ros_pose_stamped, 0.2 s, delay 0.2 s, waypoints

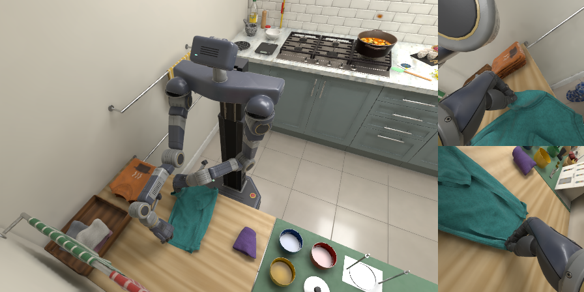R 599 -50 825, 5 -23 -97, -7 97 -24, 0, tips 13 45 124, 20 48 125, 3 53 126, -13 47 122, -28 49 109. L 362 -102 869, 3 -20 -98, -12 97 -21, 0, tips 12 -49 123, 20 -48 125, 1 -50 126, -13 -46 122, -27 -49 110. Base. Camera 813 411 1899, -58 -33 -75, -44 90 -6
right_pose: {position: {x: 0.5989, y: -0.0505, z: 0.8247}, orientation: {x: -0.040, y: 0.992, z: -0.118, w: 0.019}}
right_gripper: {position: 0.0000}
right_thumb: {thumb_x: 0.0125, thumb_y: 0.0451, thumb_z: 0.1242}
right_index: {index_x: 0.0205, index_y: 0.0481, index_z: 0.1248}
right_middle: {middle_x: 0.0033, middle_y: 0.0534, middle_z: 0.1263}
right_ring: {ring_x: -0.0128, ring_y: 0.0472, ring_z: 0.1221}
right_little: {little_x: -0.0278, little_y: 0.0488, little_z: 0.1094}
left_pose: {position: {x: 0.3616, y: -0.1022, z: 0.8695}, orientation: {x: -0.061, y: 0.993, z: -0.103, w: 0.007}}
left_gripper: {position: 0.0000}
left_thumb: {thumb_x: 0.0117, thumb_y: -0.0488, thumb_z: 0.1232}
left_index: {index_x: 0.0197, index_y: -0.0479, index_z: 0.1248}
left_middle: {middle_x: 0.0014, middle_y: -0.0498, middle_z: 0.1265}
left_ring: {ring_x: -0.0127, ring_y: -0.0465, ring_z: 0.1221}
left_little: {little_x: -0.0270, little_y: -0.0488, little_z: 0.1096}
base: {forward: 0.0000, left: 0.0000, turn_left: 0.000}

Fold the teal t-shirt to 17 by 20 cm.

right_pose: {position: {x: 0.5990, y: -0.0427, z: 0.8298}, orientation: {x: -0.039, y: 0.988, z: -0.143, w: 0.033}}
right_thumb: {thumb_x: 0.0188, thumb_y: 0.0730, thumb_z: 0.1102}
right_index: {index_x: 0.0192, index_y: 0.0335, index_z: 0.1178}
right_middle: {middle_x: 0.0047, middle_y: 0.0429, middle_z: 0.1213}
right_ring: {ring_x: -0.0128, ring_y: 0.0476, ring_z: 0.1220}
right_little: {little_x: -0.0277, little_y: 0.0488, little_z: 0.1094}
left_pose: {position: {x: 0.3601, y: -0.0817, z: 0.8805}, orientation: {x: -0.069, y: 0.991, z: -0.118, w: 0.008}}
left_thumb: {thumb_x: 0.0184, thumb_y: -0.0732, thumb_z: 0.1107}
left_index: {index_x: 0.0188, index_y: -0.0338, index_z: 0.1180}
left_middle: {middle_x: 0.0045, middle_y: -0.0392, middle_z: 0.1213}
left_ring: {ring_x: -0.0127, ring_y: -0.0464, ring_z: 0.1221}
left_little: {little_x: -0.0271, little_y: -0.0487, little_z: 0.1096}
base: {forward: -0.0003, left: -0.0001, turn_left: 0.000}
